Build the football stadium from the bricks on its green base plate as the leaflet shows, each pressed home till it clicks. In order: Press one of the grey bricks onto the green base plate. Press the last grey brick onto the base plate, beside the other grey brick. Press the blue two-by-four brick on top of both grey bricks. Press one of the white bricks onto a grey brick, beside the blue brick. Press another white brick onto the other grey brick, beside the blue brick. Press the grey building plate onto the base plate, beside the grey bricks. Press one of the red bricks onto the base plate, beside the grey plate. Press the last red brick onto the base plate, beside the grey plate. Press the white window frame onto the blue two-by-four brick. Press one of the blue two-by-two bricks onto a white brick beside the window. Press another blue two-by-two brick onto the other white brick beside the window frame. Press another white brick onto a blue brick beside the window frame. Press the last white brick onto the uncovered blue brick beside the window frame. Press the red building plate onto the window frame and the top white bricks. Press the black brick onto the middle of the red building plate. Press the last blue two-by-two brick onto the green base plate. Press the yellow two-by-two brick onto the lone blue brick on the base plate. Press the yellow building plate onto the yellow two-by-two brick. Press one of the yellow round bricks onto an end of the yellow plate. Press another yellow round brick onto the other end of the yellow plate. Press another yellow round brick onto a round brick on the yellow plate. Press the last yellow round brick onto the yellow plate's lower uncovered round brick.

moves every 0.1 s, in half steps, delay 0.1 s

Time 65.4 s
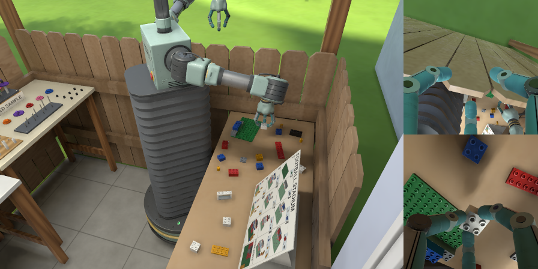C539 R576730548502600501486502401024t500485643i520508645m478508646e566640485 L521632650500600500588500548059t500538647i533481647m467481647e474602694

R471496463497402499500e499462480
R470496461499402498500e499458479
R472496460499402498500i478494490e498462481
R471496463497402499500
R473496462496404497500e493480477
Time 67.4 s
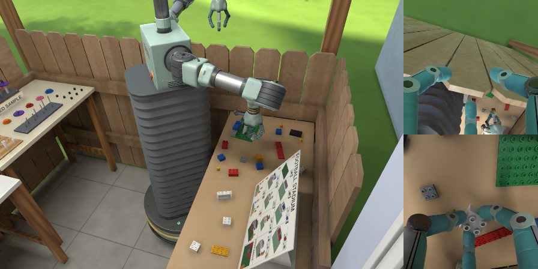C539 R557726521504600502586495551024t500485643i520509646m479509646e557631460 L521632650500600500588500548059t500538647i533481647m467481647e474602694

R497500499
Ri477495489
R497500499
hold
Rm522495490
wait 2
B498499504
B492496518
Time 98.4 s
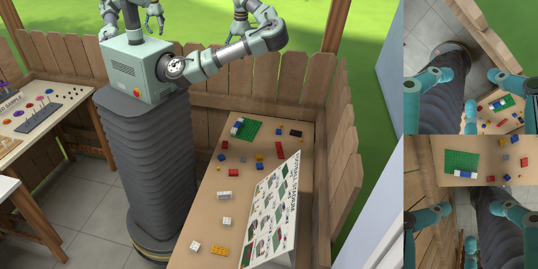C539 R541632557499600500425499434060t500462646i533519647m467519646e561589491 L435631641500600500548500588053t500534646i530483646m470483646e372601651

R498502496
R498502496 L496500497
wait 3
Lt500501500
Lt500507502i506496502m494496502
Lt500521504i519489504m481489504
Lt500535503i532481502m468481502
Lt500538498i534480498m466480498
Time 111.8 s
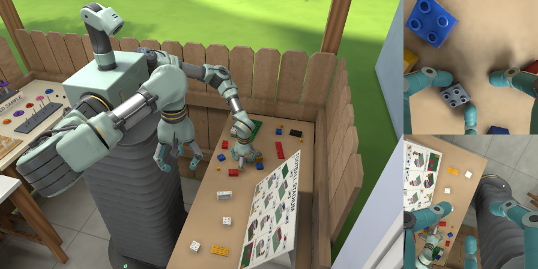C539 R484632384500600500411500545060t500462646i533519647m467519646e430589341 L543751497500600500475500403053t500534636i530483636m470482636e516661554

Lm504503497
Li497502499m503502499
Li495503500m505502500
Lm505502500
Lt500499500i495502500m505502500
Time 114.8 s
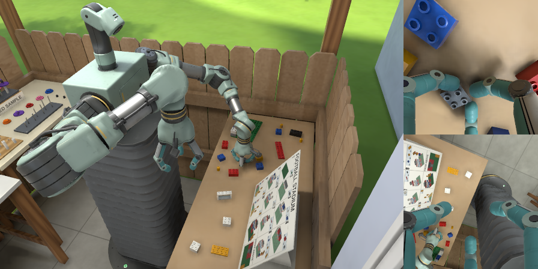C539 R484632385500600500411499545060t500462646i533519647m467519646e430589341 L543751497500600500475500403022t500507631i522488632m477488632e516661554

hold
Lm505502498
hold
hold
hold
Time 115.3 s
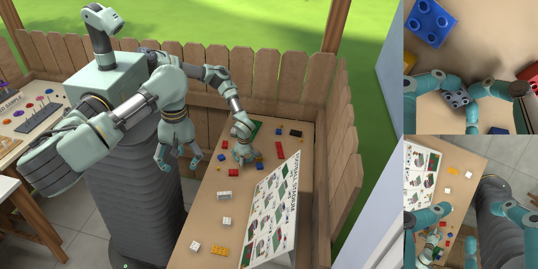C539 R484632385500600500411499545060t500462646i533519647m467519646e430589341 L543751497500600500475500403020t500505630i521490632m477489632e516661554

hold
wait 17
L498486501
L497470504
L501452515500498500500
L502448532501492502500
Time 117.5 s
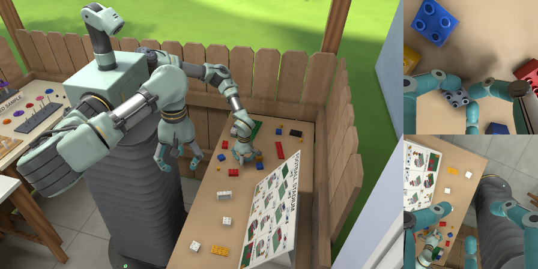C539 R484632384500600500411499545060t500462646i533519647m467519646e430589341 L543748497501600500475500403020t500505630i521490632m477489632e516660555

L511452565501468502500
L517462596502442504500
L521474618502420504500
L522480625504414503500
L522486625504412503500
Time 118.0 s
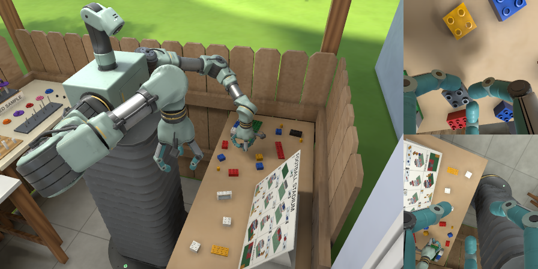C539 R484632385500600500411499545060t500462646i533519647m467519646e430589341 L546739514499600500509500400020t500505630i521490632m477489632e513653567

L522486625505412502500
L524486624505412502500
L524488624505412502500
L522492625505414502500
L522496620505418502500
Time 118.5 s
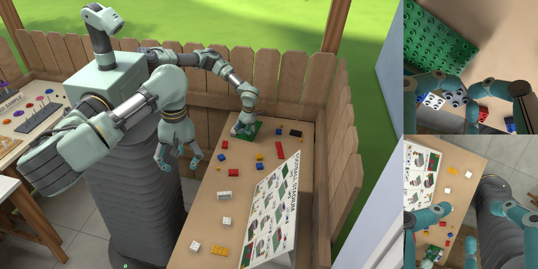C539 R484632385500600500411500545060t500462646i533519647m467519646e430589341 L552736541496600502569504428020t500505630i521490632m477489632e505650581

L516506594504440500500
L509516560503466501500
L504516527502488499500
hold
hold
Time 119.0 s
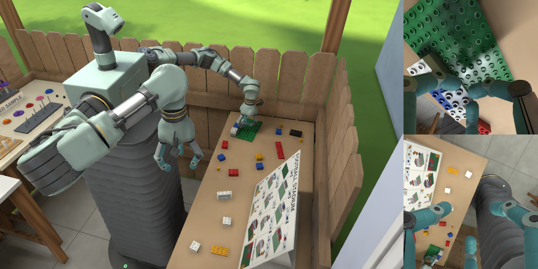C539 R484632385500600500411500545060t500462646i533519647m467519646e430589341 L555738557494600502589506455020t500505630i521490632m477489632e501650585

hold
hold
hold
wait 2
L496500497
hold
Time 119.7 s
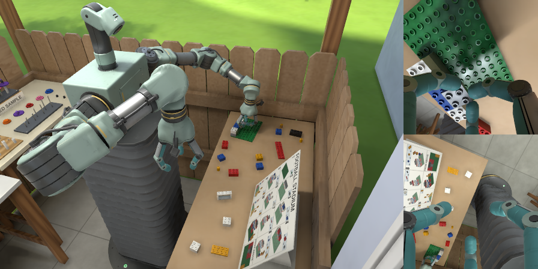C539 R484632385500600500411500545060t500462646i533519647m467519646e430589341 L555738557495600503589506455020t500505630i521490632m477489632e501650585

hold
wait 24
L498502501500498500500
L501508502501496502500
L502516504499494503500
L501528502499494503500
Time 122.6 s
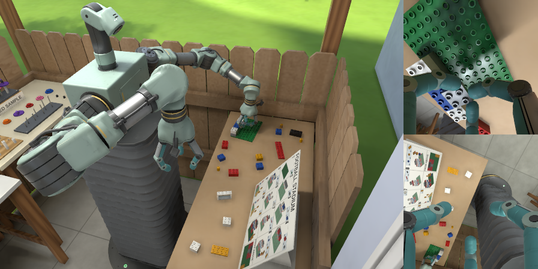C539 R484632385500600500411500545060t500462646i533519647m467519646e430589341 L555738557494600503590507456020t500505630i521490632m477489632e501650585

L500538500
L499544498
L497546499
L496536500
L496526500
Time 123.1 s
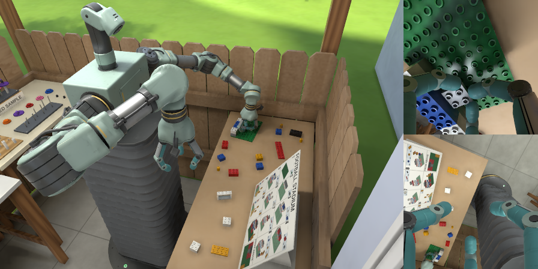C539 R484632385500600500411499545060t500462646i533519647m467519646e430589341 L555746557493600502591507458020t500505630i521490632m477489632e502655582

L496514502
L498508501
L498504501
L497502504
L495502503
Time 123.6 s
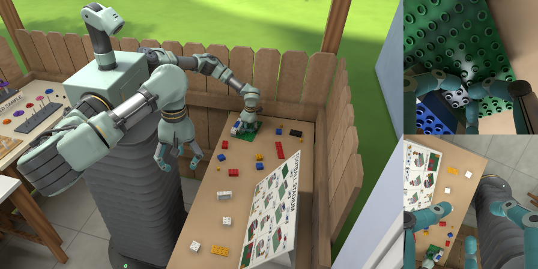C539 R484632385500600500411500545060t500462646i533519647m467519646e430589341 L555749558493600502591507458020t500505630i521490632m477489632e502657581

hold
L493502499
L495502498
L496502495
L500502496
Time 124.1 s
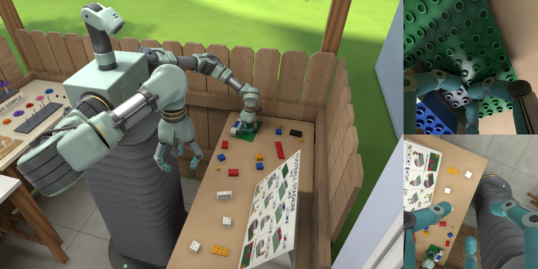C539 R484632385500600500411499545060t500462646i533519647m467519646e430589341 L554749558493600502591507458020t500505630i521490632m477490632e502657581

Li495500498
L502502499
hold
L498502501
L496504502
hold
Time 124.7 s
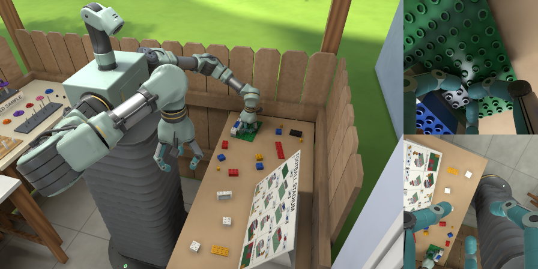C539 R484632385500600500411500545060t500462646i533519647m467519646e430589341 L555749557493600502591507458020t500505630i521490632m477490632e502657581

L496506502
hold
hold
hold
hold
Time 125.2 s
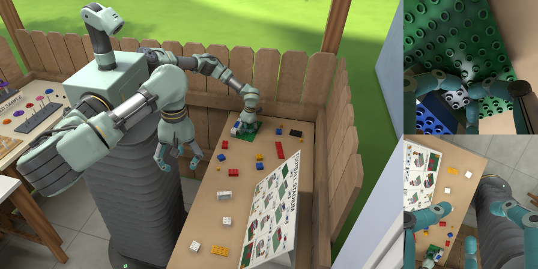C539 R484632385500600500411500545060t500462646i533519647m467519646e430589341 L555750557493600502591507458020t500505630i521490632m477490632e502657581

hold
Lm506500498
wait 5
Lt500502500
Lt500509502i498499499m503499499
Lt500519502i502496500m500497500
Lt500521502i504495501m498496500
Lt500519502m498496501
Lt500517503i504495502m497495501
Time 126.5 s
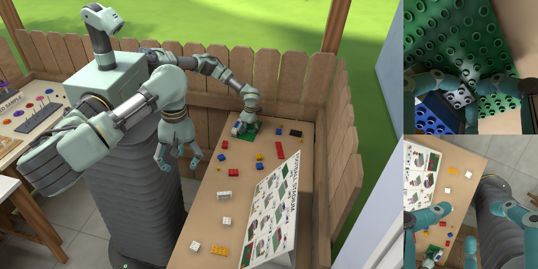C539 R484632385500600500411499545060t500462646i533519647m467519646e430589341 L555750558493600502591507458029t500517630i522489631m477489631e502657581

Lt500518504i504493502m497494502
Lt500519505i505492503m496493502
Lt500521506m496492503
Lt500509504i501498501m499498501
Lt500501502i497501499m503501499
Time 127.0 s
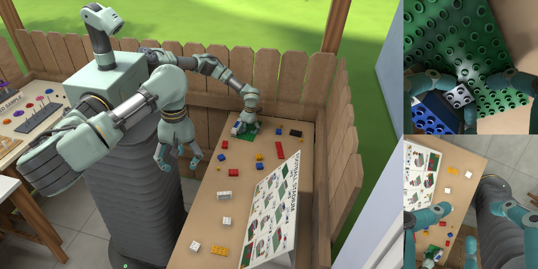C539 R484632385500600500411500545060t500462646i533519647m467519646e431589341 L554749558492600502591508458043t500531631i525485632m475485632e502657580

Lt500498501i495503498m505503498
L500500500
L500492500t500498500
L501476497501500502500t500500501i503498502m497498501
L501454497505500506500i504497502
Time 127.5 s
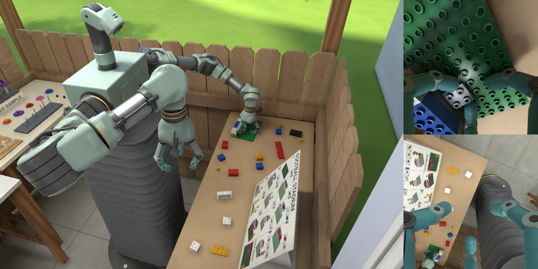C539 R484632385500600500411499545060t500462646i533519647m467519646e430589341 L555749558493600502591507458038t500529632i522488631m477488632e502657581

L501434497507500510500t500500501m496497502
L499424498509500514500i502499500m499499500
L497430499508500512500
L497456499504500509500i500501500
L498482501
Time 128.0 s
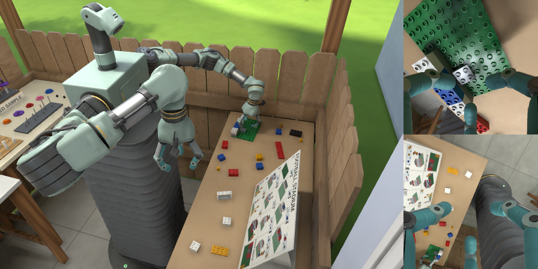C539 R484632385500600500411500545060t500462646i533519647m467519646e430589341 L555735557486599507590516459043t500529633i526485633m475485632e505650581

Li499500500
hold
hold
L497500499t500498501i499500501m500500502
Lt500487505i501499509m498499510
Lt500468508i495501517m504503517
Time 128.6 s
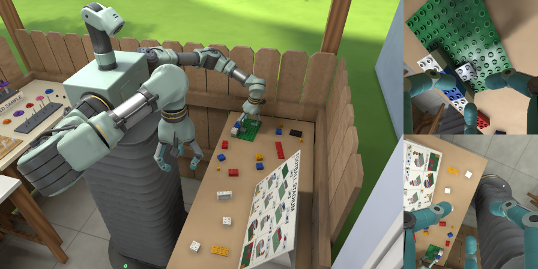C539 R484632385500600500411499545060t500462646i533519647m467519646e430589341 L555734557484599507589517459042t500529633i525485633m475485632e505649581

Lt500453503i489503519m510506519
Lt500450489i490502514m508506514
Lt500469489i490503505m509506505
Lt500484491m506504501
Lt500497498m504502499
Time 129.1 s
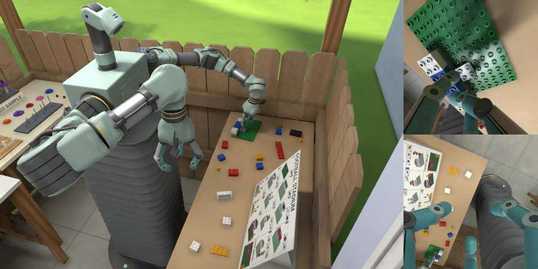C539 R484632385500600500411499545060t500462646i533519647m467519646e430589341 L555734557484599507589517459034t500472633i518485656m480489656e505649581

Lt500505504i494504494m504502494
Lt500515510i493507480m506503480
Lt500524513i502503462m504501462
Lt500525511i506501462m496497463
Lt500520509i508496473
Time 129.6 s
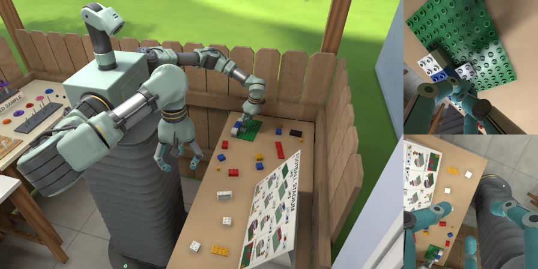C539 R484632385500600500411499545060t500462646i533519647m467519646e430589341 L555734557484599507590517459011t500478638i508495637m491496636e505649581

Lt500517508i499498484m499496486
Lt500507502i503497497m497498494
Lt500503501i502498498
L494506501t500502501m499499497
L488518503
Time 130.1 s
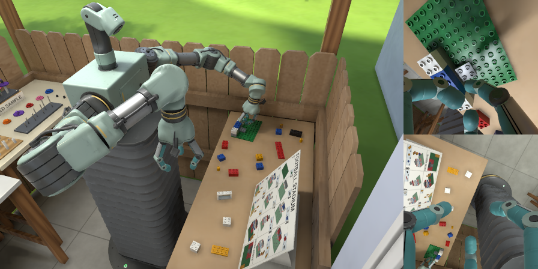C539 R484632385500600500411499545060t500462646i533519647m467519646e430589341 L555734557484599507589517459009t500500646i516491610m484491610e505649581

L480530505
L475536508
L477536507
L482532504
L491526500
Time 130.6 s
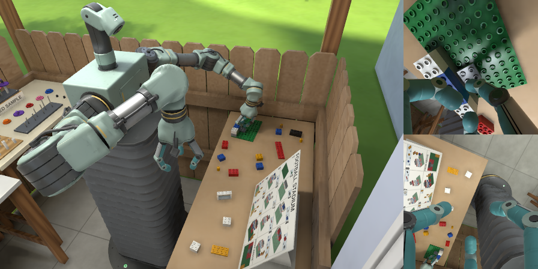C539 R484632385500600500411499545060t500462646i533519647m467519646e430589341 L552739558484598507590517459009t500500647i516490608m484490608e504651582

hold
hold
L498502501
hold
hold
hold
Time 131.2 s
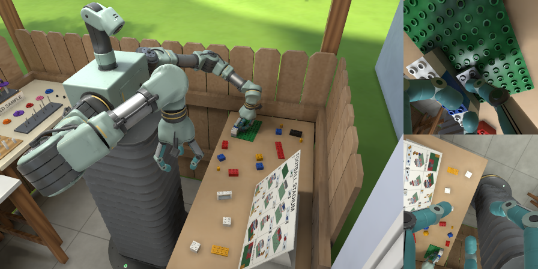C539 R484632385500600500411499545060t500462646i533519647m467519646e430589341 L551743559484599507589517459009t500500647i516490608m484490608e503653581

L498498501
hold
L500500500
L501504502
hold
hold
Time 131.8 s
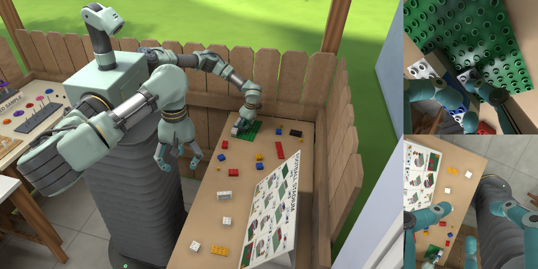C539 R484632385500600500411500545060t500462646i533519647m467519646e430589341 L551743559484599507589517459009t500500647i516490608m484490608e503653581

hold
L497502499
L497512499
L499522498
L499528498
L497528499
L496524500501502502500t500504502
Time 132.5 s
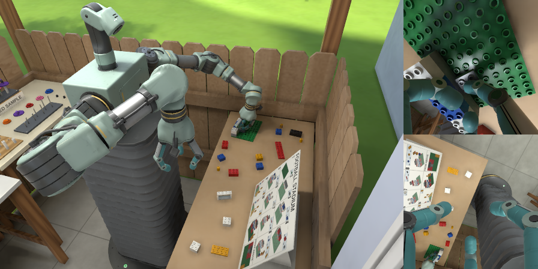C539 R484632385500600500411500545060t500462646i533519647m467519646e430589341 L552745559485599507590517459012t500496645i516490608m484490608e504654580

Lt500507504
L495516498
L493518499500500500500t500509505
L493520499t500510506
L494520501
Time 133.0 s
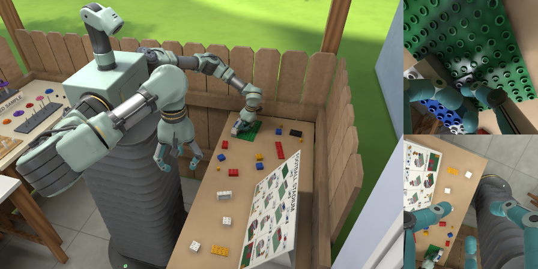C539 R484632384500600500411500545060t500462646i533519647m467519646e431589341 L552747559484598508589517459014t500493642i516490608m484490608e504655579

Lt500514508
Lt500515509
Lt500517510
Lt500518510
Lt500519510
L499502503500500500500
L493500503t500520511
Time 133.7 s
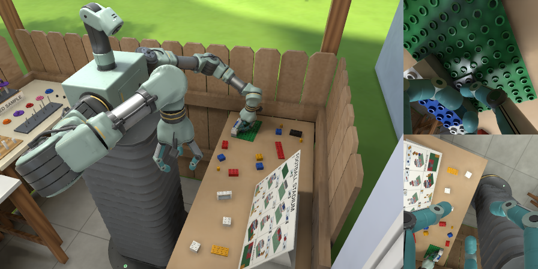C539 R483632384500600500411500545060t500462646i533519647m467519646e431589341 L552747559485599507589517459015t500492642i516490608m484490608e504656579

L487496504500500500500t500521511
L478488506t500521510
L478480506
L486472502t500516506
L497472499
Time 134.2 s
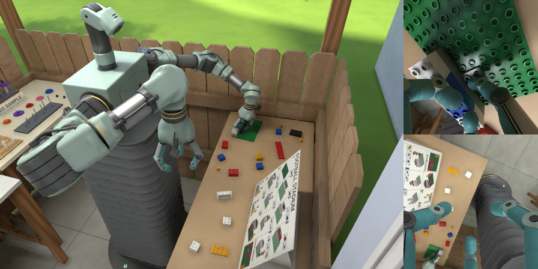C539 R484632385500600500411499545060t500462646i533519647m467519646e431589341 L550744560484598508589518459014t500508651i516490608m484490608e503653582

L503478496t500506501
L501488497t500488496
Lt500485494
Lt500485494
Lt500492496
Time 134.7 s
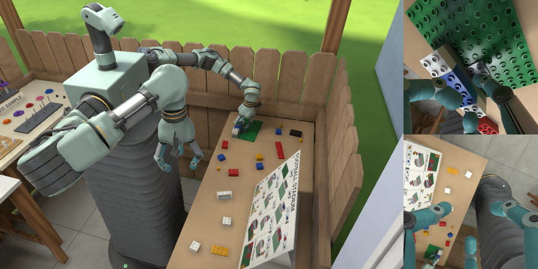C539 R484632385500600500411499545060t500462646i533519647m467519646e430589341 L550740559484598508589518459015t500508651i516490608m484490608e502651584

L498498501
L498484501
L498464501
L497446499
L497438499
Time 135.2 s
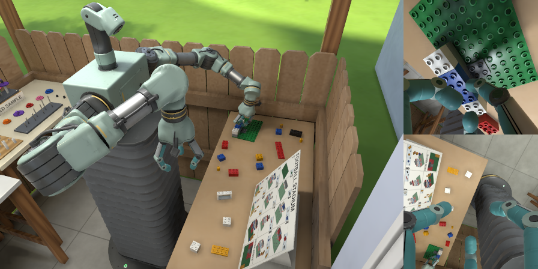C539 R484632385500600500411499545060t500462646i533519647m467519646e430589341 L550737560484598508589518459010t500500647i516490608m484490608e502649585

L497440499
L497450499
L497470499
L498486501
hold
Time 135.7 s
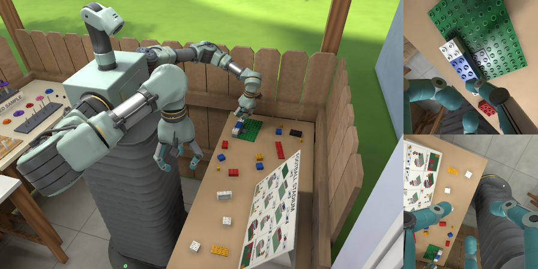C539 R484632385500600500411500545060t500462646i533519647m467519646e430589341 L550725560485599508590517459010t500500647i516490608m484490608e501643588

hold
L497502499
hold
hold
hold
L496502497
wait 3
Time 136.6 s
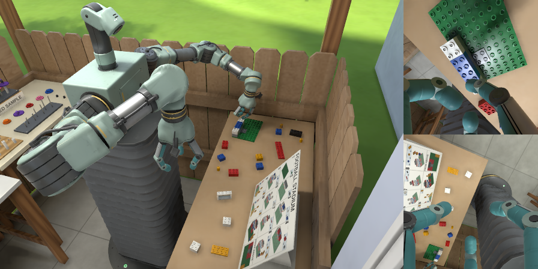C539 R484632385500600500411500545060t500462646i533519647m467519646e430589341 L550725559484598508589518459010t500500647i516490608m484490608e501643588

Lm500500501
Lt500512504i503498511m497498511
Lt500535508i517490531m482490531
Lt500558506i540477538m460477538
Lt500563498i548472526m451472526
Lt500543494i535480509m465480509
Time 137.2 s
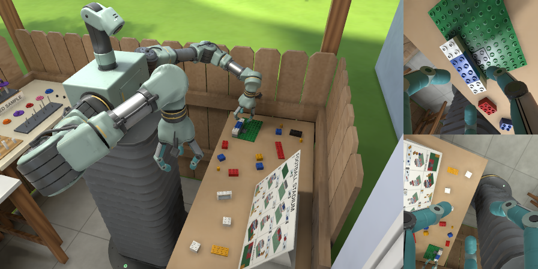C539 R484632385500600500411500545060t500462646i533519647m467519646e430589341 L549725559484598508589518459079t500545655i542475645m458475645e501643588

hold
Lt500512495i508496498m493496498
Lt500507497
Lt500500498i498501499m502501499
L495504494t500488500i490506500m510506500
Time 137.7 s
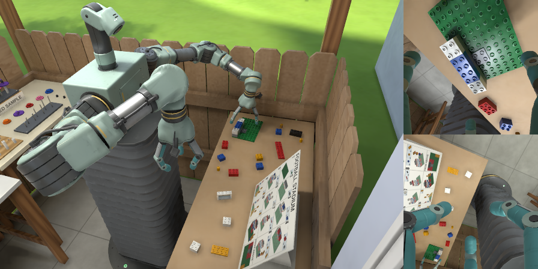C539 R484632385500600500411499545060t500462646i533519647m467519646e430589341 L550725559484598508589518459142t500581647i570460647m430460647e501643588

L489506487499498498500t500487500
L483510479498494496500t500490499i491505499m509505499
L479510475499492494500t500494499i491505499m509505499
L476512469499492494500t500496500i491505500m509505500
L475512467499492494500t500495500i489506500m510506500
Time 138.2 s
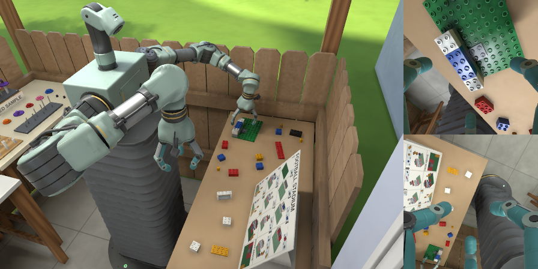C539 R484632385500600500411499545060t500462646i533519647m467519646e430589341 L547727556486599507591515462112t500565646i555468646m445468646e500644588

L475514467497492495500t500494500i489506500m511506500
L476512469497490495500t500492500i490506500m510506500
L476514469497490495500t500492500i496503500m504503500
L476512469499490494500t500491500i496502500m504502500
L476514469499492494500t500492500
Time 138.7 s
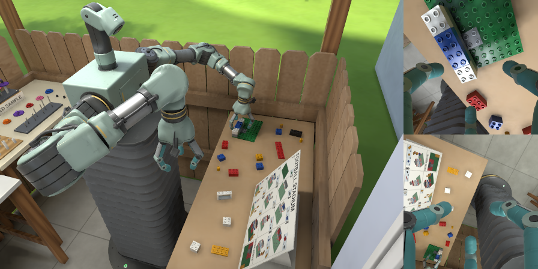C539 R484632385500600500411499545060t500462646i533519647m467519646e430589341 L543729549490599505594511468086t500555647i543476647m458476647e499646589

L476514469499492494500t500503500i498501500m502501500
L475514470497492495500t500493500i486508498m514508498
L476512469497492495500t500496500i499501500m501501500
L474512468497492495500t500489499i490506498m509506498
L476512469497490495500t500499500i506497501m494497501
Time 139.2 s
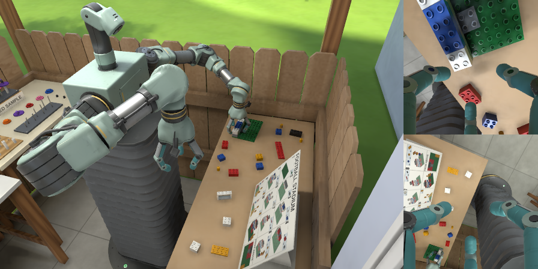C539 R484632385500600500411499545060t500462646i533519647m467519646e430589341 L538732542494600503596507474069t500547647i535480646m465480646e498648590

L476514469497490495500
L476514469497490495500
L475514467497492495500i503498500m497498500
L475514467497492495500
L476514469497494495500
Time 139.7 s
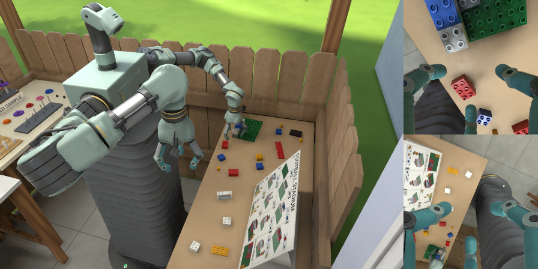C539 R484632385500600500411499545060t500462646i533519647m467519646e430589341 L533735535498600501598502480075t500546647i539477647m460477647e497651589

L477514471498494496500
L480512476
L487508482
hold
hold
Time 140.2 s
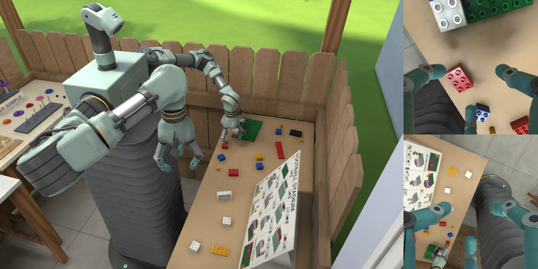C539 R484632385500600500411499545060t500462646i533519647m467519646e430589341 L530737530500600500599500484076t500546647i540477647m460477647e497654587

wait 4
L499500503
hold
hold
hold
L496524497t500496500i497502500m504502500
L497544493500498500500t500491498i490506498m510506498
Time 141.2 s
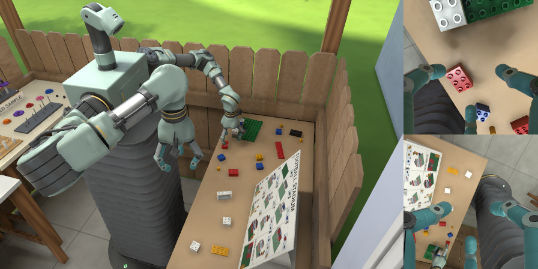C539 R484632385500600500411499545060t500462646i533519647m467519646e430589341 L530737530500600500599500483076t500546647i540477647m460477647e497654587

L495556494t500497500i497501500m503501500
L498546496t500490499i488507498m512507498
L497530499t500502501i503498501m497498501
L498518501
hold
